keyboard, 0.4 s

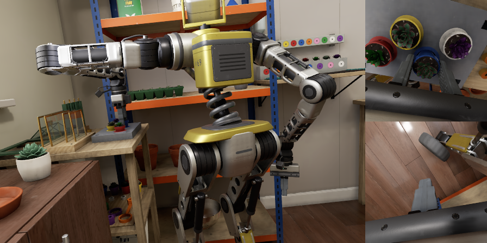R 374 505 963, -8 99 -12, -95 -3 32, 0. L -274 151 1054, 0 100 0, -2 0 100, 43. Base. Camera 1033, -2 17 99, 99 10 0

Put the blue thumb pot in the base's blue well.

L> f9 x3
